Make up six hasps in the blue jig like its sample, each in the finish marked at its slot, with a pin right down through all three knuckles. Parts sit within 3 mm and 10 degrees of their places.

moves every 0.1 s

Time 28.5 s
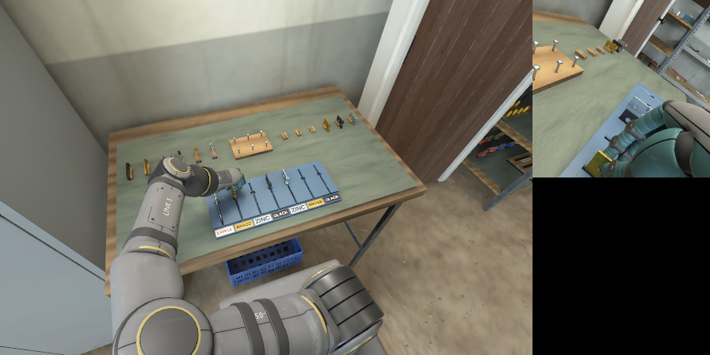C552 R476641351501597526592489537000t513534604i520545605m506544605e472577254

R501508501
hold
hold
hold
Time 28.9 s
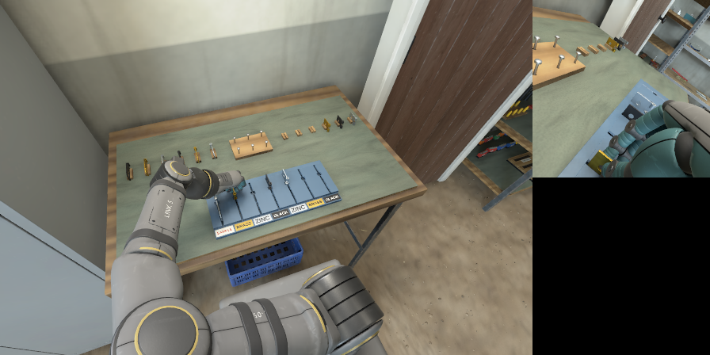C552 R476642351501597526592489537000t513534604i520545605m505544605e472578255

R501500501t500508497i499496499m499496498
Rt500503499i500499499m500499499
R501499501t500499500i500501500m500501500
R501497501t500499500i500502500m500501500e502495501
R501490501t500498500i500502500m500502500
R504484504t500498500i500503500m500502500
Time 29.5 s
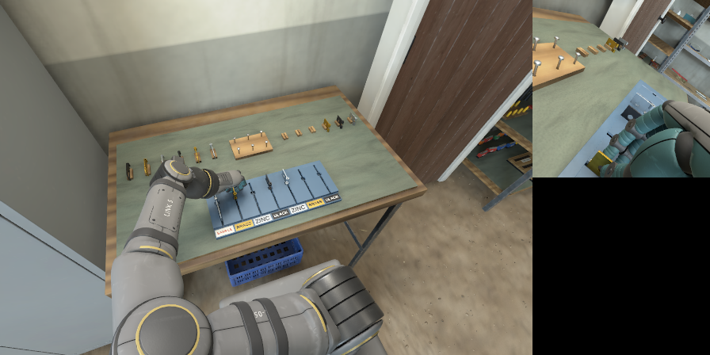C552 R476642351501597526592489537001t513532605i520547605m505545606e472577255

R514482513t500494500i500506500m500507500
R526484525501500501500t500492500i500508500m500510500
R538490537
R546496544501501501500t500495500
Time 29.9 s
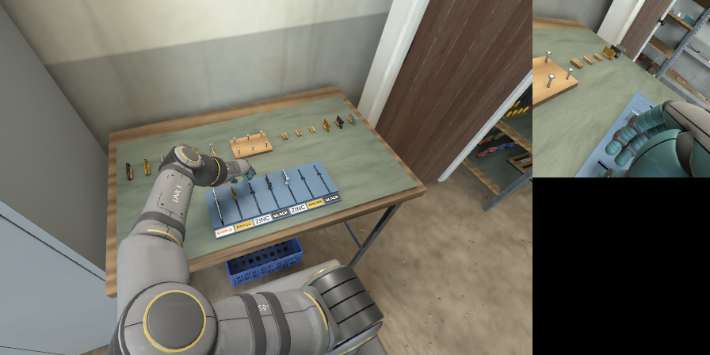C552 R482637357501596527592489537016t513525605i520554605m506554605e473574259

R550501547
R552502549501501501500
R552503549
R552503549501501502500
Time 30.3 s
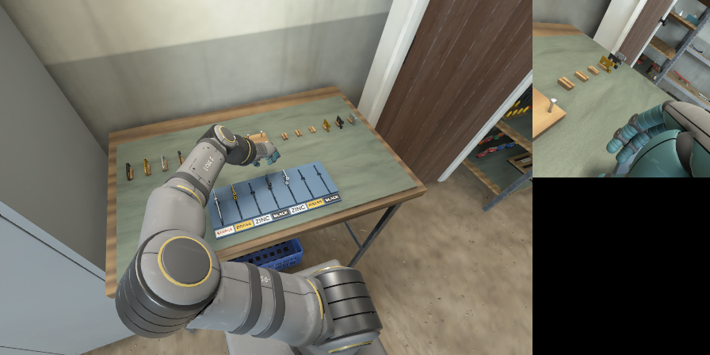C552 R496637371500596527593490536020t513523605i520555605m506556606e473572273

R552503549
R552503550
R552502550502500501500
R552502550502501501500
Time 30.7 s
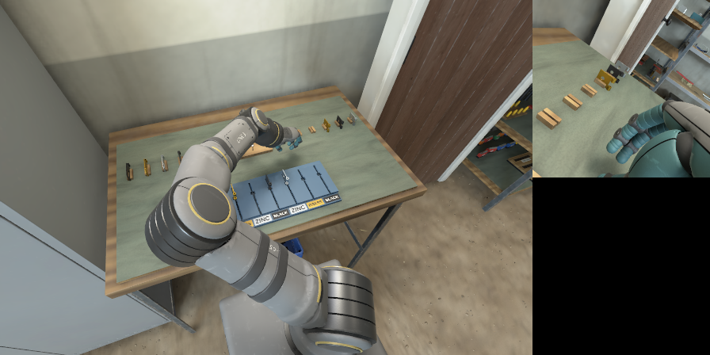C552 R515638388499596527593491535020t513523605i520555605m506556606e476571291

R552503550502501502500
R552503550e532505553
R552503550
R552502549501501501500
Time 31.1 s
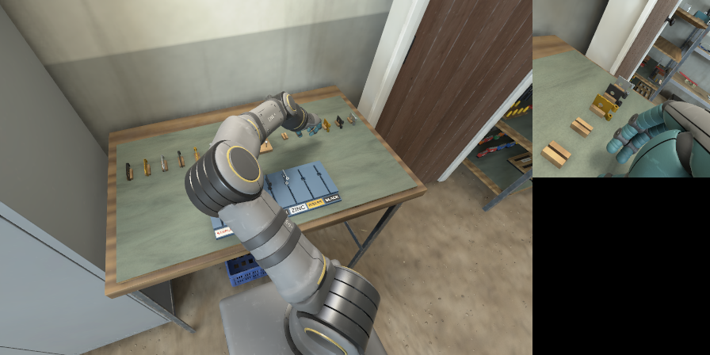C552 R531639404498596528594492534020t513523605i520555605m506556606e486573308

R549502547
R546502544502501502500
R538503535e528521533
R528502526e517523524
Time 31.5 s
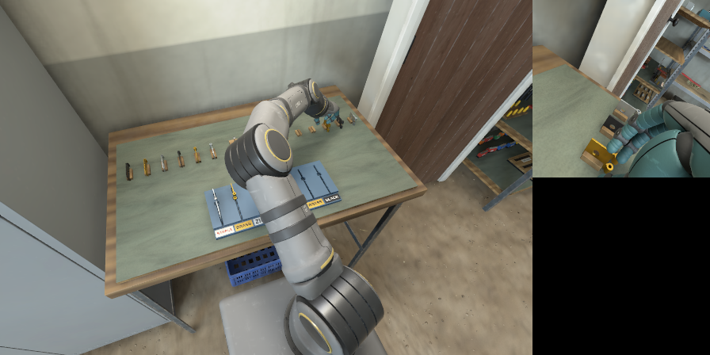C552 R546640418497596529594493533020t513523605i520555605m506556606e497579322

R516501516e507518514
hold
hold
hold
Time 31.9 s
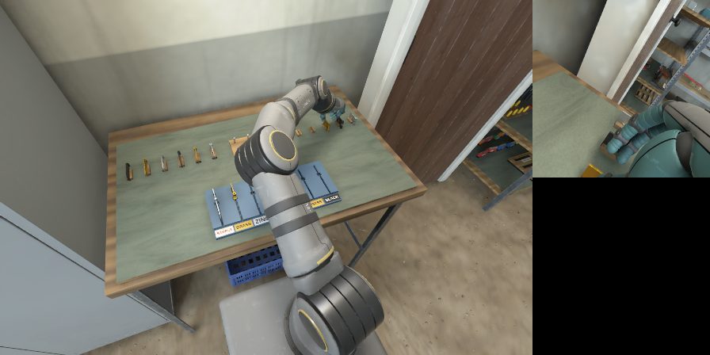C552 R550640421497595530594493533020t513523605i520555605m506556606e499583325

hold
hold
R500500500
hold
R499500499
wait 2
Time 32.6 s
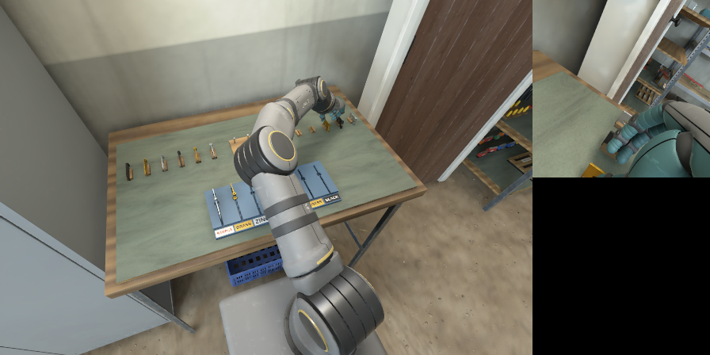C552 R550640421497595530594493533020t513523605i520555605m506556606e499583325

hold
hold
R501505500t500506500i500496501m500494500
R502511500
R502514500t500506500i500495500m500494500
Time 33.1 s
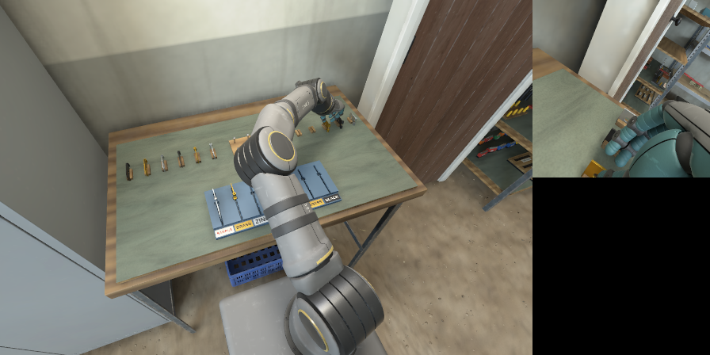C552 R550642421497595530594493533012t513528605i520552606m506551606e498584325

R502513500t500505500i500493500m500494500
R501509500t500505500i500493500m500494500
Rt500505500i500494500m500494500
R500502500t500505499i499494499m500494499
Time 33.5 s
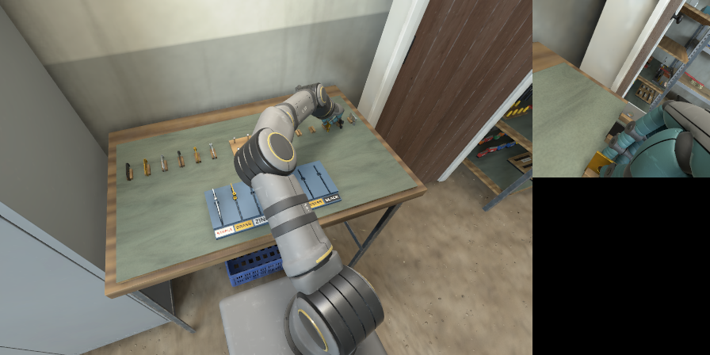C552 R550645421497595530594493533000t513532605i521545606m506545606e498585326

Rt500502499i499497499m500499499
Rt500505498i499497498m500498498
R500499500t501510496i499496498m499497497
R500492500t501512496i499495498m499495498
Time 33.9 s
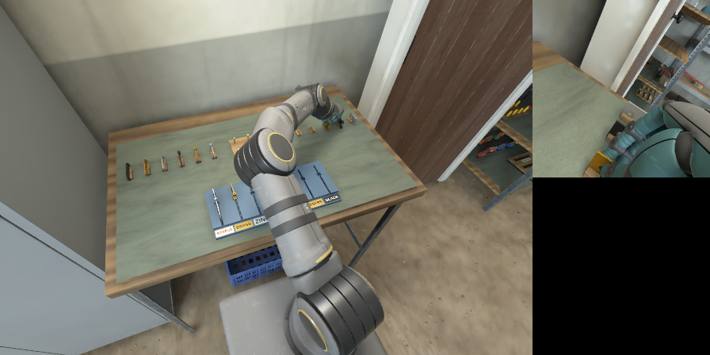C552 R550645421497595530594493533000t513533604i520544605m505544605e498585326

R500484499t501511496
R497472493t501510497
R492465484
R485469468m500495497
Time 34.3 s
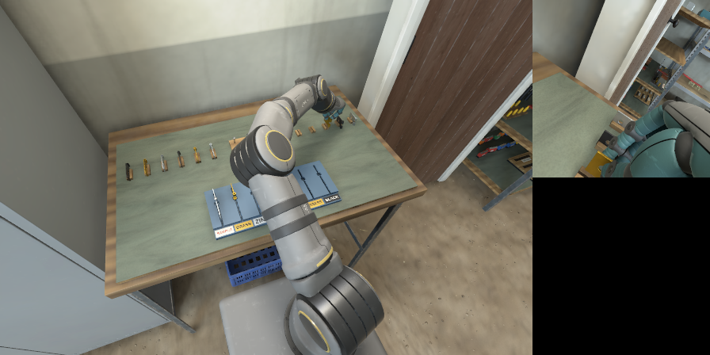C552 R549637418497595530594493533000t513534604i520544605m505544605e497581323

R478481453
R473492443
R471498438499500500500
R470500436
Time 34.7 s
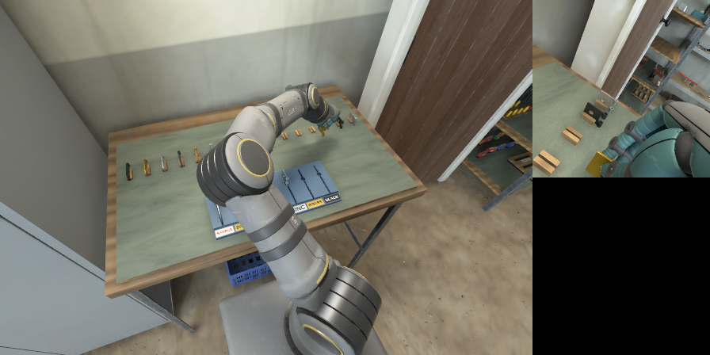C552 R541633404497595531594493533000t513534604i520544605m506544605e488572309

R470501436
R470501436
R471501437
R472502439
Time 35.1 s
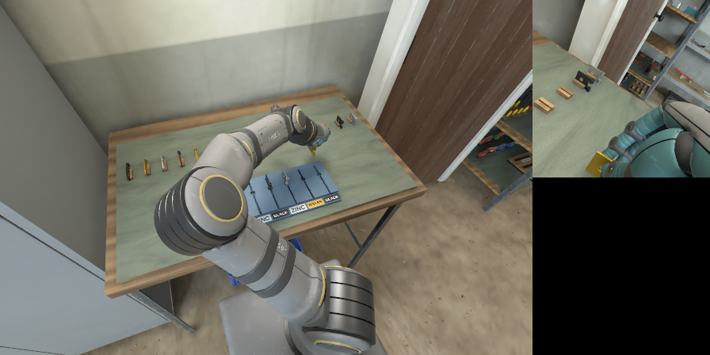C552 R530633381497595530594493533000t513534604i520544605m506544605e479568290

R475503445
R481508458
R488512473
R494511487
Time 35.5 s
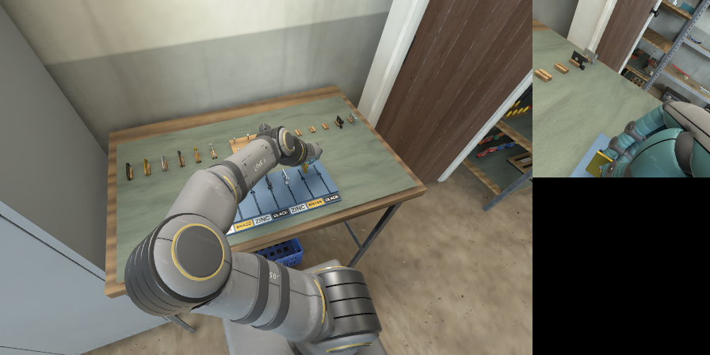C552 R524635368497595530594493533000t513534604i520544605m506544605e475568275

R498507495
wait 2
R501500500
hold
R501502500499501499500
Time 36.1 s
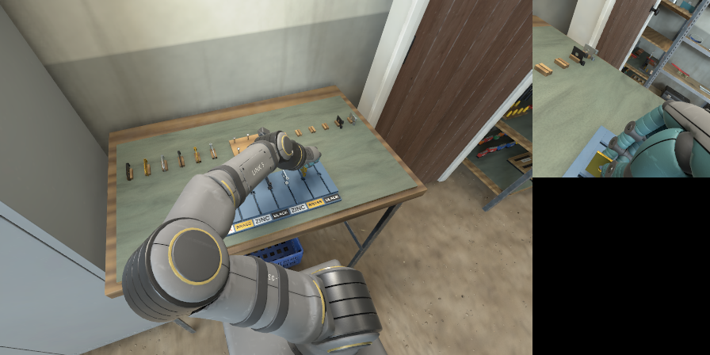C552 R524637367497595530594493533000t513534604i520544605m506544605e475569274

R500506501499503498500
R500509501
R500510501500502498500
R500510501
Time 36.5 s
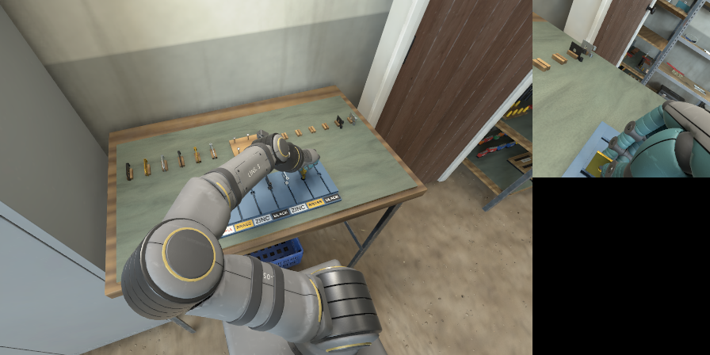C552 R524639367500596529595491531000t513534604i520544605m506544605e473571275

R501510501
R501509501
R501508500
R500507500
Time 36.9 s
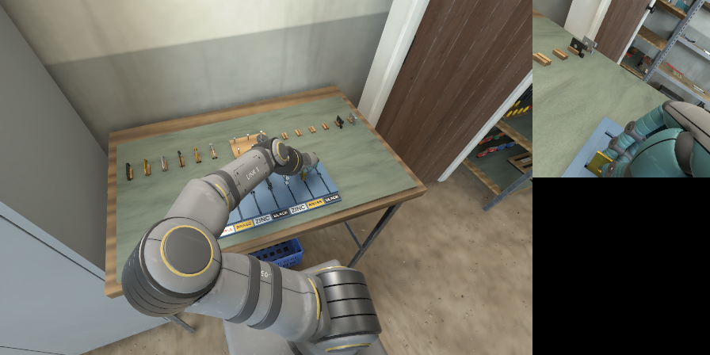C552 R524642367500596529595491530000t513534604i520544605m506544605e472573276

hold
R501502501
hold
hold
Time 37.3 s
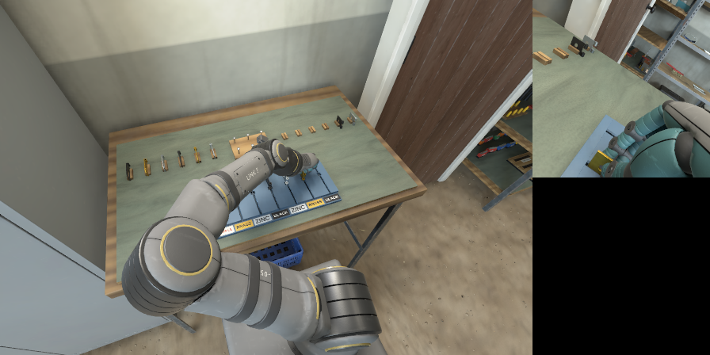C552 R524643368500596529595491530000t513534604i520544605m506544605e472573276

hold
Rt500505498i499498499m500498499
R501500501t500501500i500499500m500499500
R501499501t500499500i500501500m500501500
R500497501t500498500i500502500m500502500
R500493501t500498500i500503500m500503500
